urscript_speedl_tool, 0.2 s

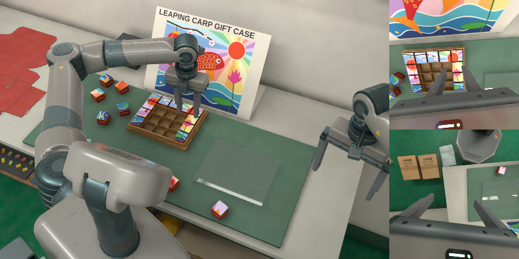R 352 870 598, 0 100 0, -78 0 62, 128. L -31 1038 989, 0 100 0, 94 0 -35, 48. Base. Camera 1921, -1 75 66, 100 1 0

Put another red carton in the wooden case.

speedl(in_tool([0.000, 0.000, 0.000, 0.00, 0.00, 0.00]), a=5) # right
rq_move(0) # right
speedl(in_tool([-0.008, -0.208, -0.032, 0.00, 0.01, -1.34]), a=5) # left
rq_move(159) # left
set_base([0.000, 0.000, 0.00])
